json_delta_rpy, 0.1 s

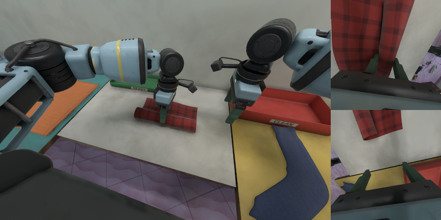R 542 -103 112, 0 1 -100, 100 1 0, 90. L 506 113 34, -25 1 -97, -97 -1 25, 40. Base. Head 17 49. Camera 222 23 414, 63 19 -75, 29 -96 0

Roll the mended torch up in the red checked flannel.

{"left": {"position": {"x": 3.2, "y": -0.6, "z": -0.9}, "rotation": {"roll": 0.1, "pitch": 4.4, "yaw": 0.0}, "grip": 0.52}}
